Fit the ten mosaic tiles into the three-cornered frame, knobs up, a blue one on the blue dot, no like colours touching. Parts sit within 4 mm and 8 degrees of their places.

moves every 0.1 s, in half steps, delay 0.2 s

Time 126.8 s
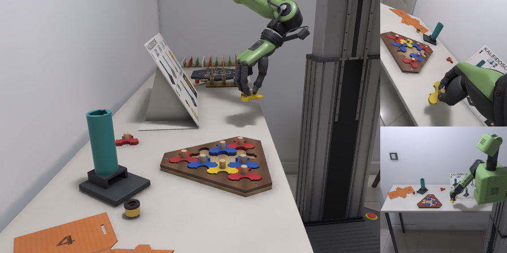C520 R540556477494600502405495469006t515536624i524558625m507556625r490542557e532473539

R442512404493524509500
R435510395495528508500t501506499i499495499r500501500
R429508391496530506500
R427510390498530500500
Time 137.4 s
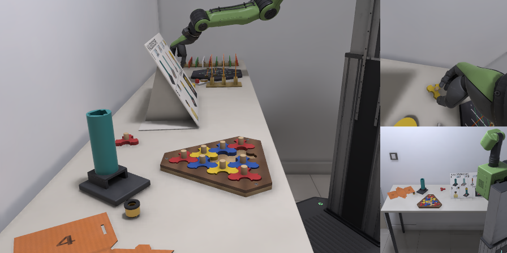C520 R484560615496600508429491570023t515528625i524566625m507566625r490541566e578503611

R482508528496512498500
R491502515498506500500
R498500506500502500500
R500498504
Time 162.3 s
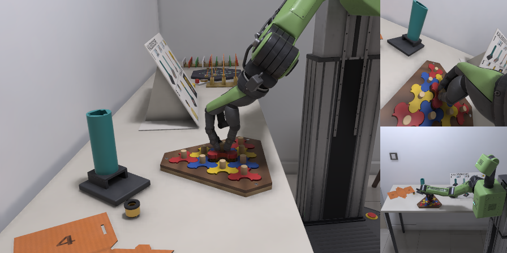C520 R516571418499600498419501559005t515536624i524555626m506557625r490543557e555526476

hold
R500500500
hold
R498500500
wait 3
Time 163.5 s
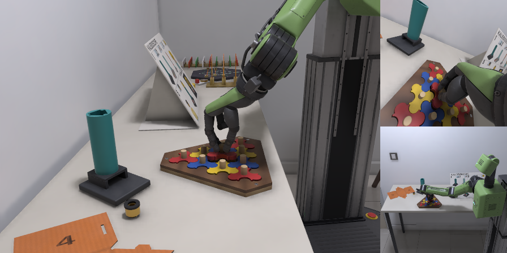C520 R515572418500600499419501559005t515536624i524555626m506557625r490543557e555526476

R500510500
R500512500500500500500
R500514500
R500516500
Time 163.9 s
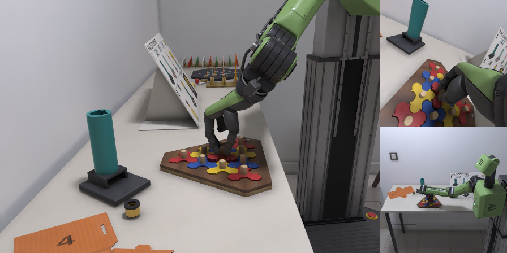C520 R515573418500600498419501559005t515535625i524555625m506556625r490543557e556526475

hold
hold
hold
hold
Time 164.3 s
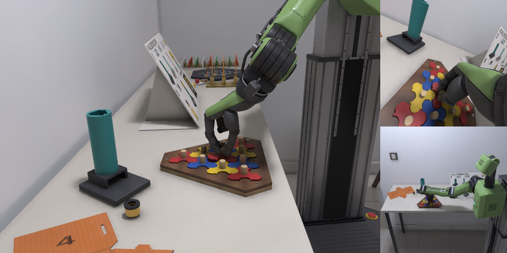C520 R515574418500600498419502559005t515533625i524552625m506556624r490543557e556526475

hold
hold
Rt501512496i499500500r500500499
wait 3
R500510500
R500506500
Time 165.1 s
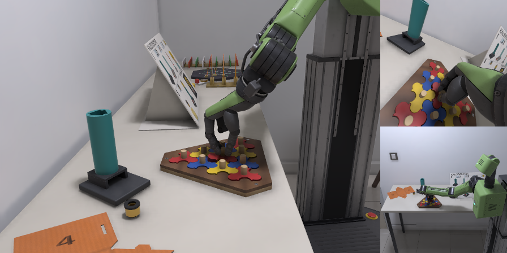C520 R515574418500600498419502559006t514533625i523552624m506556624r490543556e556526475

R500500500500500500500
R500492502
R500490502
R500490500500500500500
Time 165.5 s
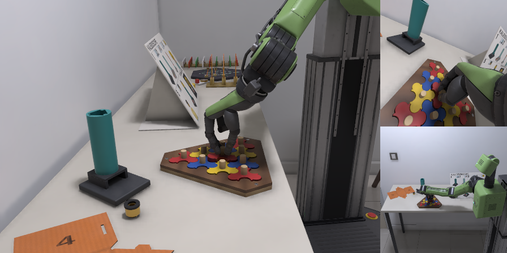C520 R515573418500600498419501559005t514535624i523554625m506556625r490543556e556527475

R502492500
R502494500t501507498i500496499m501498498r500499501
Rr500499502
hold
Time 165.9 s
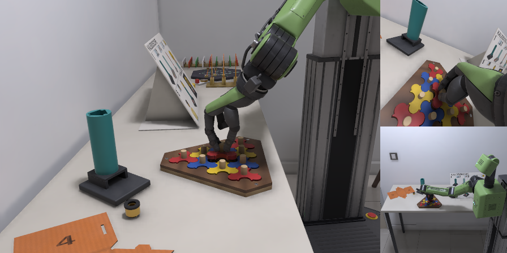C520 R516571418500600498419501559005t515536624i524556626m506557625r490543556e555526476

Rm500496499
hold
hold
R502502500496498502500
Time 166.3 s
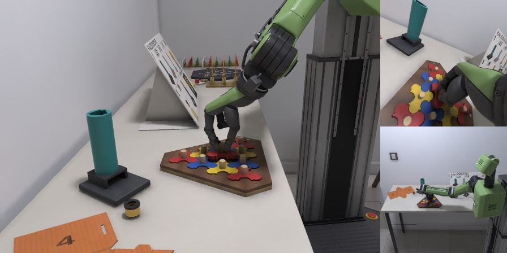C520 R516571418500600498419501559005t515536624i525555626m507558625r490542558e555526476

R502506500494496504500
R502510500
R500510500498498500500
R500510498
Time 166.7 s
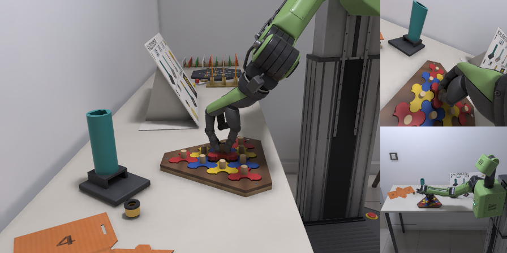C520 R516572418498600496418500558005t515536624i525555626m507558625r490542558e555527477

R500510500
R502512500t501508498
R502514500t501509498
R500514500t501511497
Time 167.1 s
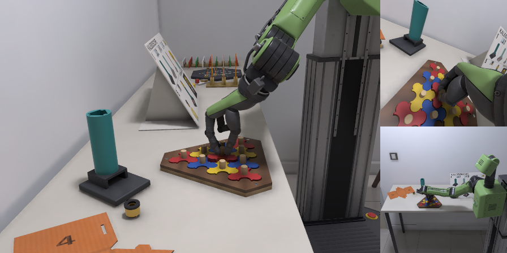C520 R516573418498600495418501557006t515535624i524554625m507557625r490542558e555527477

R500514500r500501499
hold
hold
hold
R500510500
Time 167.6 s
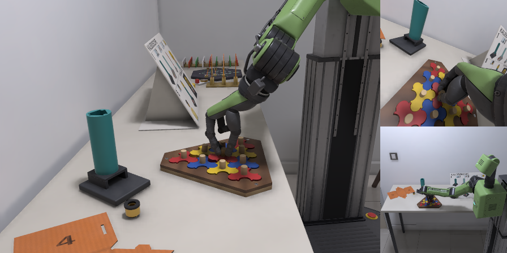C520 R516574418498600495418501557006t515533625i524553625m507556624r490543557e555528477

R500506500502502498500
R498498500504502498500
R498492500504502498500
R498490500504502498500
R500490500
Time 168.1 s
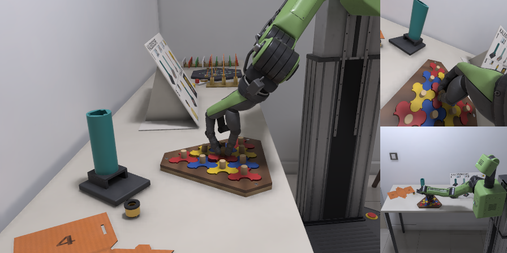C520 R516573418498600496418501558006t515535625i524554625m507556625r490543557e555527477

R502492502t501508497
R502494500t501507498m499497499
R500498500r500499501
hold
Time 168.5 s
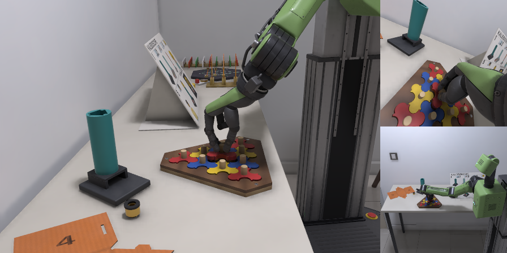C520 R516571418499600498419501558005t515536624i525555626m507557625r490543557e555526476

Rm500497498
hold
hold
R500500500500498500500
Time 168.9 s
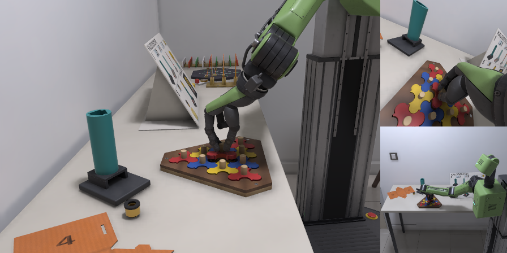C520 R515571418499600498419501559005t515536624i525555626m506557625r490542558e555526476

R500502500500494500500
R502502500500492500500
R502504500500494500500
R500506500
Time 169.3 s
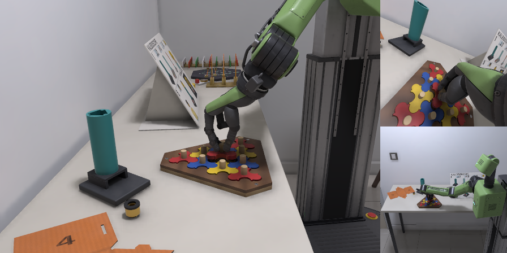C520 R515571418499600498418501557005t515536624i525555626m506558625r490542558e555526476

R500510500
R500508500
R500504500
R500504500
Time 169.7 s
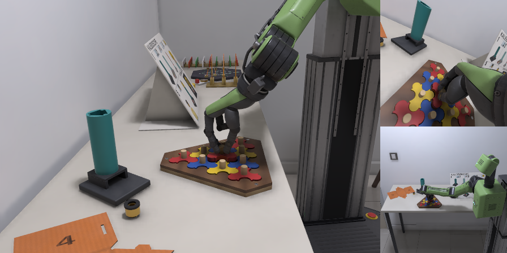C520 R515573418499600498416501555005t515536624i525555626m506558625r490542558e555527477

Rt501508498m500496499
R502504500t501509497i498496499r500500499
Rt501510497
R502506502r500501499
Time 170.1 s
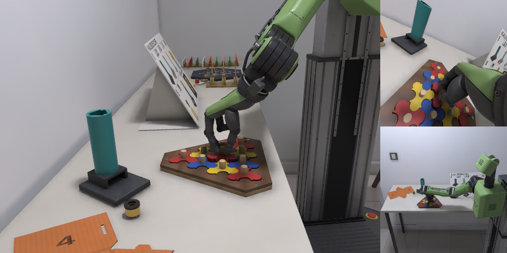C520 R516573418499600498416501555005t515536624i524555626m506557625r490542558e555527477

hold
R500508502
R500512500500498498500
R500514500
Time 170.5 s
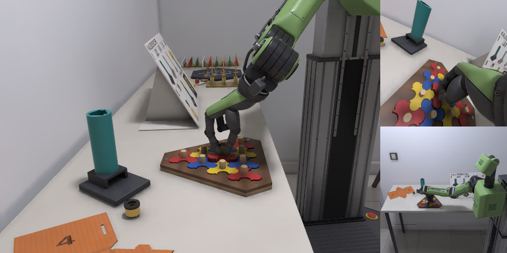C520 R516573418499600497416501555005t515536624i524555626m506557625r490543557e555527477

hold
R500516500
hold
hold
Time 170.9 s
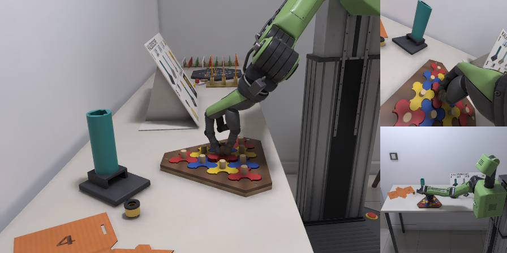C520 R516573418499600497416501554005t515535625i523554626m506557625r490543557e555527477

hold
R500512500502502498500
R500508500
R500502500502506498500
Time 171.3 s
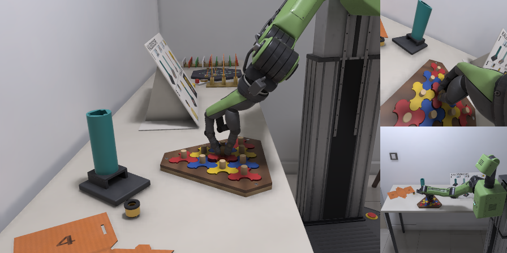C520 R516573418499600497416501554005t515535625i523554626m506556625r490543557e555527477

R500496500500506500500t501511497i500498499m500498499
R500492500500506500500
R500490500500504500500
R502490500500504500500
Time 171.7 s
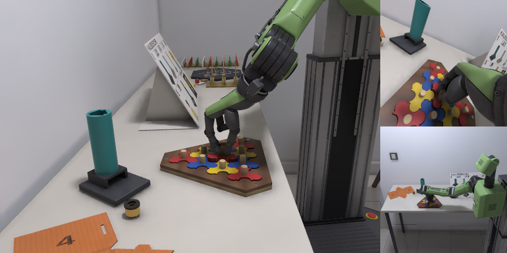C520 R515573418499600498418501557005t515536625i524555626m506557625r490543557e555527477

Ri499495498m500495498
R500498500t500505498i499496499m500496498
Rr500499501
hold
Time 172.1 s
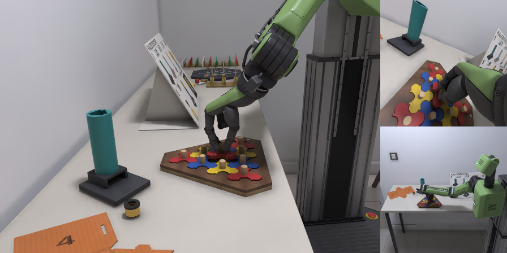C520 R516571418499600498419501559005t515537624i524556626m506558625r490543557e555526476

Rt501507498
hold
R502500500500496500500
R502502500502494500500
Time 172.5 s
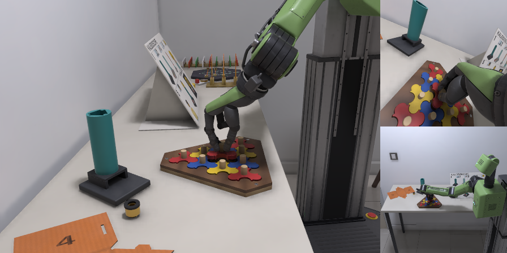C520 R515571418499600498419501559005t515536624i524555626m506558625r490542558e555526476

R502504500502494500500
R502504498500494500500
R502506498
R500508500
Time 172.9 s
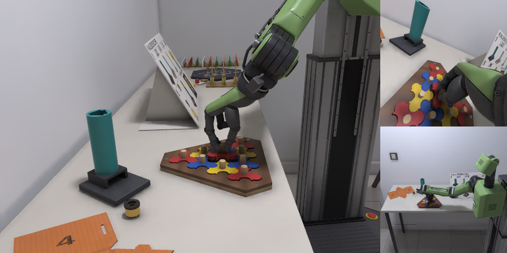C520 R516572418500600498417501556005t515536624i524555626m506558625r490542558e555527476

R500508500
R500504498
hold
R502500500500500500500
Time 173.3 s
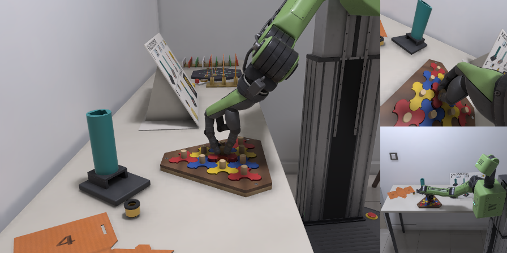C520 R516573418500600498416501555005t515536624i524555626m506558625r490542558e555527477

R502502502
hold
R500502502
hold
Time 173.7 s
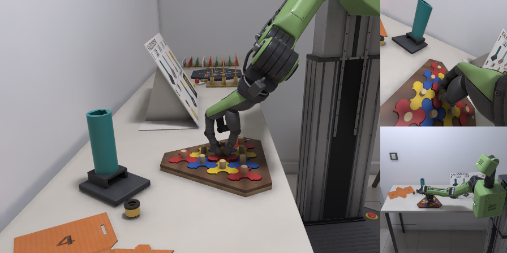C520 R516573418500600498416501555005t515536624i524555626m506558625r490542558e555527477

R500502500
R500504498
R500506498
R500506500500502500500
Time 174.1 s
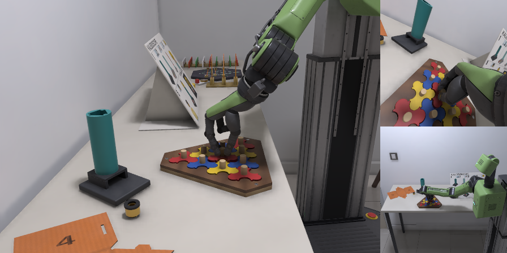C520 R516574418500600498416501555005t515536624i524555626m506558625r490542558e555527477

hold
R502502500500500500500
hold
hold
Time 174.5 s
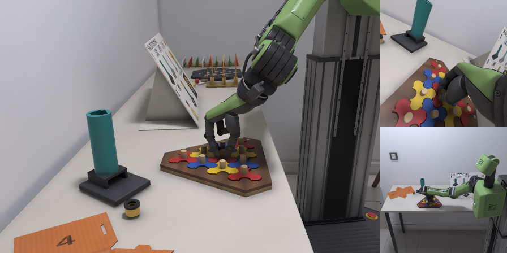C520 R516575418500600498417501555005t515536624i524555626m506558625r490542558e556528477

hold
Rt501505499m500498500r500500502
Rt501504499i499498499r500500501
Rt500501500i500499500m500499500
Rt500499500i500501500m500501500r500500499
Rt500498500i500502500m500502499
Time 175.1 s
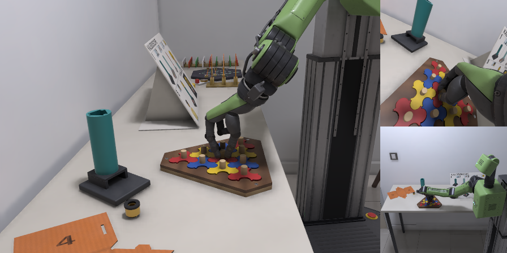C520 R516575418500600498417501555005t515536624i524555626m506558626r490542559e556528477

Rt500497500i500504500m500504500
Rm500503500
Rt500499500m500502500
Ri500502500m500499500
